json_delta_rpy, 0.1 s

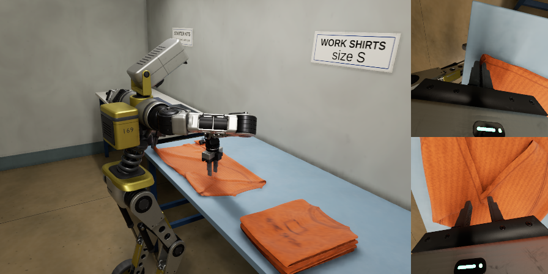R 320 -175 53, 5 1 -100, 97 24 5, 35. L 261 327 35, -24 3 -97, 96 -12 -25, 3. Base. Camera -541 -1208 724, 58 74 -34, 79 -61 2

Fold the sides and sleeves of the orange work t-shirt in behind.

{"right": {"position": {"x": -1.9, "y": 6.1, "z": -3.6}, "rotation": {"roll": -0.1, "pitch": -0.2, "yaw": 1.5}}, "left": {"grip": 0.00}}
